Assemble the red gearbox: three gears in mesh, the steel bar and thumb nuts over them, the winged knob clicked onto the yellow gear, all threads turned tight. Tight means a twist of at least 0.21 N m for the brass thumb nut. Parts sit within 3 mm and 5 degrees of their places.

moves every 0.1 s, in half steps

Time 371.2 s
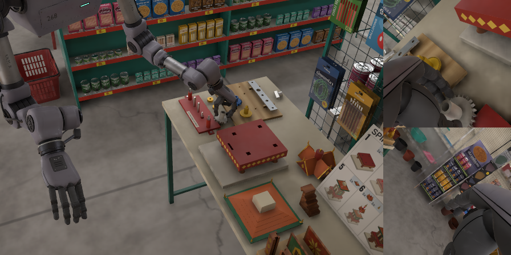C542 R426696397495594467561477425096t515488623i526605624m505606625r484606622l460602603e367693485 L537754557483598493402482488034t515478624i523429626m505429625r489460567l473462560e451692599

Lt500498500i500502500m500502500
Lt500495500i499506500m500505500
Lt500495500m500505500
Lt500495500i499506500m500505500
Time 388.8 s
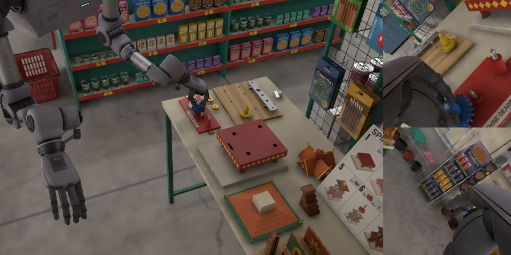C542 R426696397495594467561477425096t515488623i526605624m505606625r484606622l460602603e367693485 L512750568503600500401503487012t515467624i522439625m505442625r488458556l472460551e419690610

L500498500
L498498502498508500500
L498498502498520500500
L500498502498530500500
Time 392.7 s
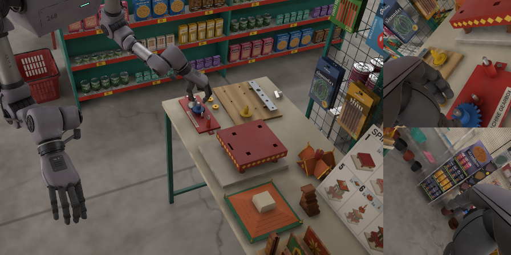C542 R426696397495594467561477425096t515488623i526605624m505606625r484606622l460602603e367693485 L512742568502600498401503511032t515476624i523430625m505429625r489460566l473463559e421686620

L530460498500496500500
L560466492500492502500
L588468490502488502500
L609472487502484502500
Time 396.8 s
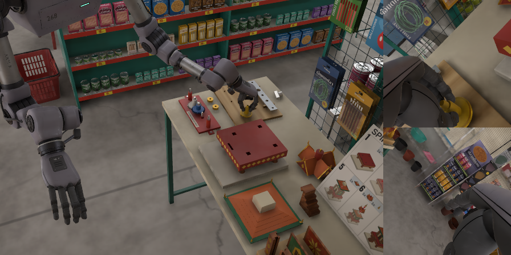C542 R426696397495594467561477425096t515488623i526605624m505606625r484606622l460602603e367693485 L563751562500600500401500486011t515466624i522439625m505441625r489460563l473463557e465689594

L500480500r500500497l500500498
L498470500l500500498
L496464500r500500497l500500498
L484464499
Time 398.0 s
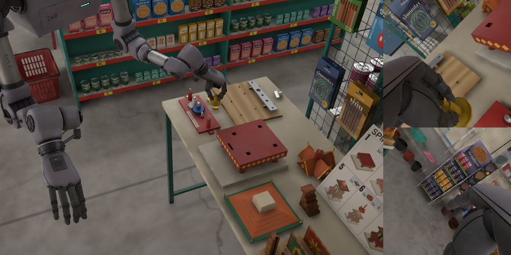C542 R426696397495594467561477425096t515488623i526605624m505606625r484606622l460602603e367693485 L525734559501600500401501486011t515466624i522439625m505441625r488458556l472461551e436693603

L417518491
L448522495
L474518498
L492518501
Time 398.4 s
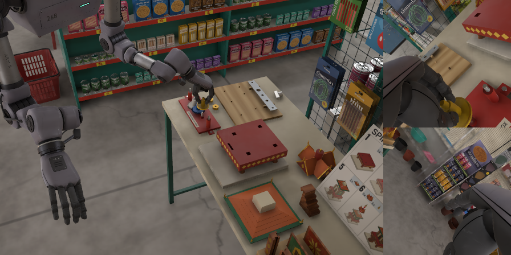C542 R426696397495594467561477425096t515488623i526605624m505606625r484606622l460602603e367693485 L516738558500600500401500486011t515466624i522439625m505441625r488457556l472460551e423693600

L498524500
L500524500
hold
hold
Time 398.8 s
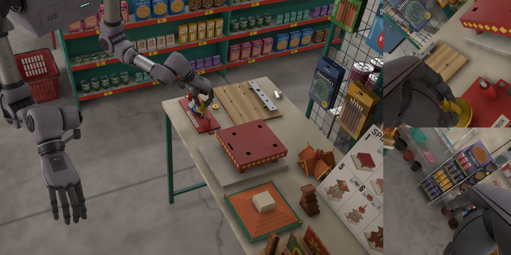C542 R426696397495594467561477425096t515488623i526605624m505606625r484606622l460602603e367693485 L516742558500600500401500486011t515466624i522439625m505441625r488457556l472460551e423693600

hold
L500500500500500498500
L500504498500500494500
L498508498499500492500
L498510498
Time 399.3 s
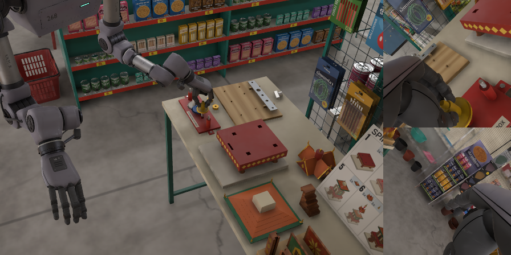C542 R426696397495594467561477425096t515488623i526605624m505606625r484606622l460602603e367693485 L516743558503600500401503486011t515466624i522439625m505441625r488457556l472460551e421692600

L500510500
L502510500
L500510500
L498512500
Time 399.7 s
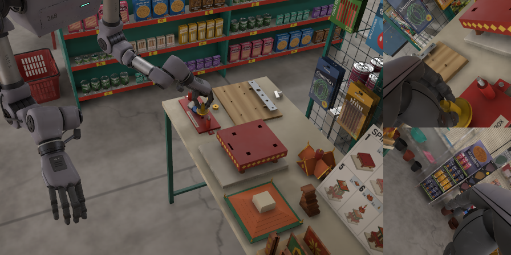C542 R426696397495594467561477425096t515488623i526605624m505606625r484606622l460602603e367693485 L516745558504600500401504486011t515466624i522439625m505441625r488457556l472460551e421692600

L500512500
L500512500
L502512500
L500512500
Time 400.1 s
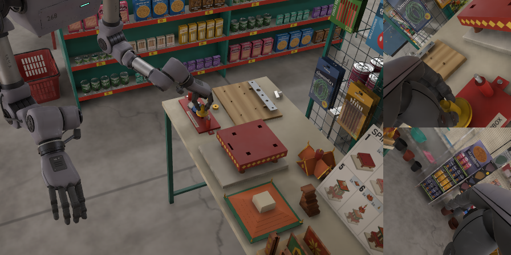C542 R426696397495594467561477425096t515488623i526605624m505606625r484606622l460602603e367693485 L516747558504600500401504487011t515466624i522439625m505441625r488457556l472460551e421692600

L500500500
L498498502
hold
hold
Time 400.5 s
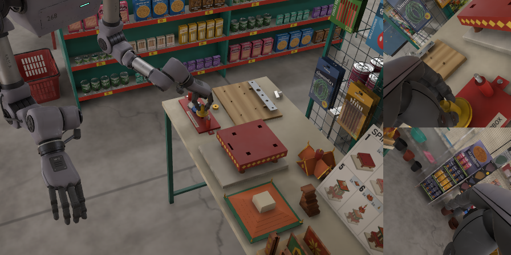C542 R426696397495594467561477425096t515488623i526605624m505606625r484606622l460602603e367693485 L515747558504600500401504486011t515466624i522439625m505441625r488457556l472460551e421692600

hold
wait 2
L500498500
L500498500500502500500
L500498502500512500500
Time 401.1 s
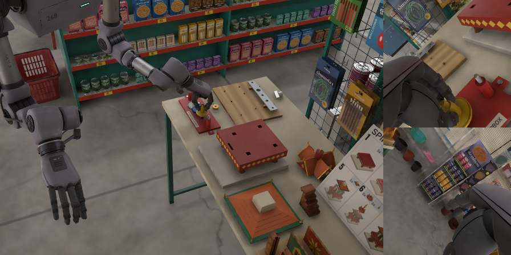C542 R426696397495594467561477425096t515488623i526605624m505606625r484606622l460602603e367693485 L515747558504600500401504487011t515466624i522439625m505441625r488457556l472460551e421692600

L500498502498524500500
L500498504496532500500
L498500504496534500500
L500504502498522500500
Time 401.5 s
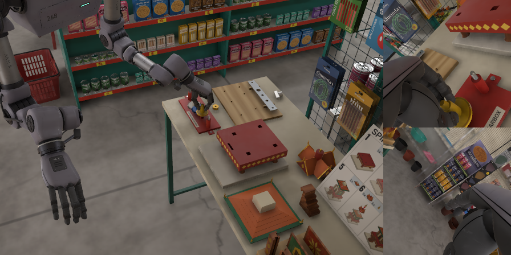C542 R426696397495594467561477425096t515488623i526605624m505606625r484606622l460602603e367693485 L515747558504600497400504507011t515466624i522439625m505441625r488457556l472460551e422691607

L500508500t503481493
L500512498
L498498500
hold
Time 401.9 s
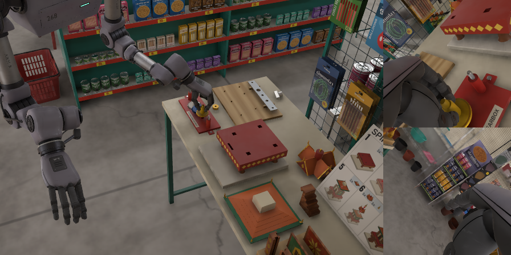C542 R426696397495594467561477425096t515488623i526605624m505606625r484606622l460602603e367693485 L515747558503600497401504511011t516466624i522439625m505441625r488457556l472460551e422691608

L500500502
hold
hold
hold
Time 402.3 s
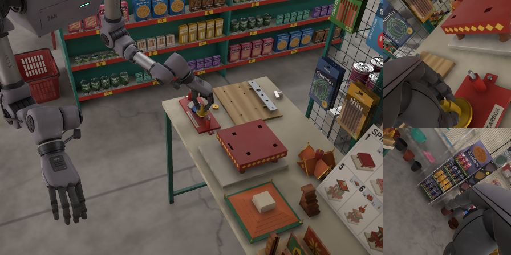C542 R426696397495594467561477425096t515488623i526605624m505606625r484606622l460602603e367693485 L515747558503600497401504510011t516466624i522439625m505441625r488457556l472460551e422691608

hold
L500498500
L498496500498504500500
L498498500498512500500
L500498502500518500500
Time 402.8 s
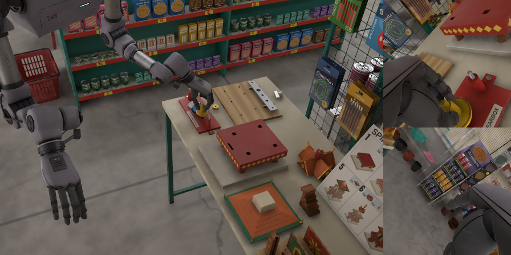C542 R426696397495594467561477425096t515488623i526605624m505606625r484606622l460602603e367693485 L515747558503600496401504514011t516466624i522439625m505441625r488457556l472460551e422690610

L500500502500522500500
L500502500498520500500
L500506500
L500510500
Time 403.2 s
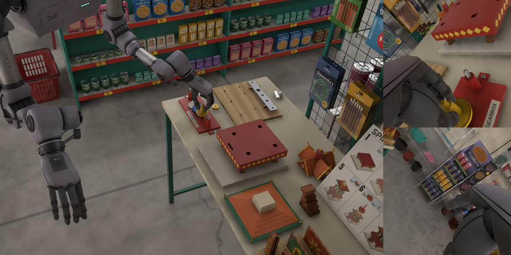C542 R426696397495594467561477425096t515488623i526605624m505606625r484606622l460602603e367693485 L515747559503600495404504526011t516466624i522439625m505441625r488457556l472460551e424689614

L498512500
L498500500
L498498502t501482494i499512496
hold
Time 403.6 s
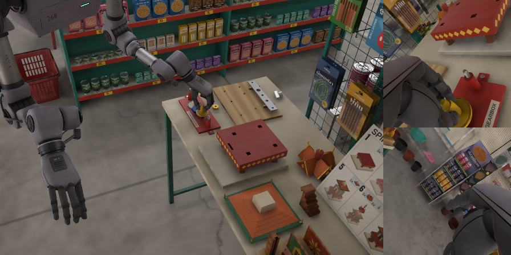C542 R426696397495594467561477425096t515488623i526605624m505606625r484606622l460602603e367693485 L515747558503600495404504526011t516466624i522439625m505441625r488457556l472460551e424689614

hold
hold
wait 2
L498500500
L498498502500502500500
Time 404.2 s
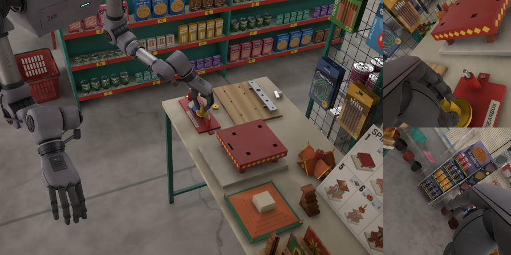C542 R426696397495594467561477425096t515488623i526605624m505606625r484606622l460602603e367693485 L515747558503600495403504526011t516466624i522439625m505441625r488457556l472460551e424689614

L500498502498512498500
L500498502496522498500
L500500502496528498500
L500500502496528500500
